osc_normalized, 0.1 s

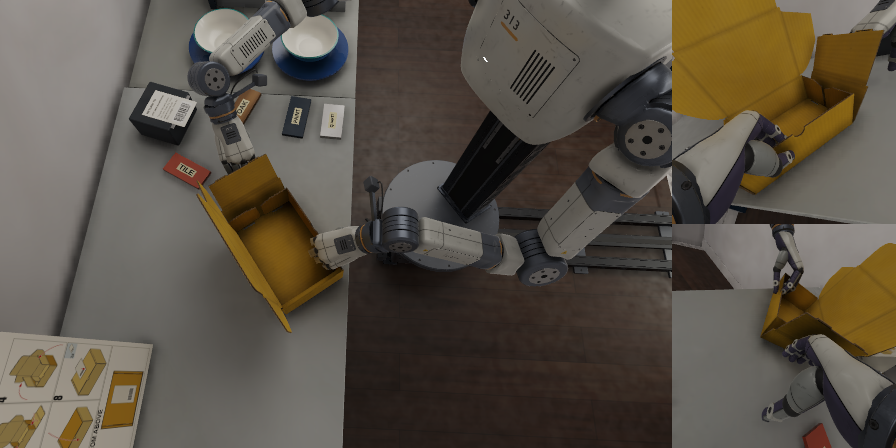R 572 -258 836, 0 8 -100, 21 97 8, 84, tips 15 -5 125, 21 95 126, 4 94 126, -13 98 122, -28 99 105. L 531 -2 832, 9 -34 -94, -96 21 -17, 0, tips 19 -43 123, 21 -55 125, 3 -51 124, -12 -49 122, -27 -49 109. Base. Camera 662 229 1728, -19 -26 -95, -83 55 1

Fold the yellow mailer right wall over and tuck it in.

[0.018, 0.068, 0.072, 0.116, 0.013, -0.011, -0.37, 0.001, 0.021, 0.000, 0.000, -0.030, 0.004, 0.000, -0.048, 0.000, 0.000, -0.037, -0.001, 0.006, -0.032, 0.014, 0.000, 0.000, 0.000, 0.000, 0.000, 0.000, 1.00, 0.000, 0.000, 0.000, 0.000, 0.000, 0.000, 0.000, 0.000, 0.000, 0.000, 0.000, 0.000, 0.000, 0.000, 0.000, 0.000, 0.000, 0.000]
